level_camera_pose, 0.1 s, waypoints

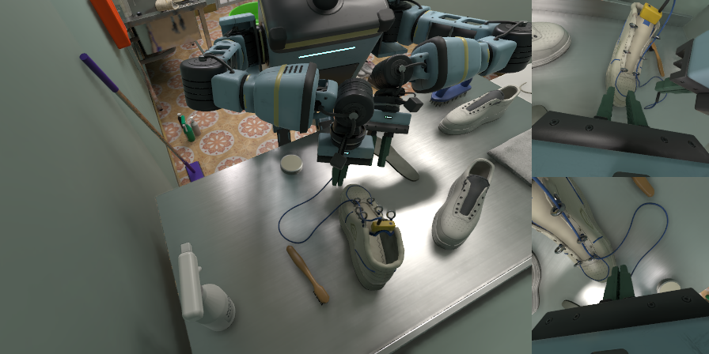R 130 527 374, -3 99 -13, -99 -1 16, 2. L 227 518 417, -16 72 -67, -98 -20 3, 22. Base. Camera 1560, -7 80 60, 100 8 0
R533632344497599487401499516002 L557629354484572433402480503022 B500500500

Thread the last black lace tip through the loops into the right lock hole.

R550634338499599485400500502000 L554634349482572433402480505022
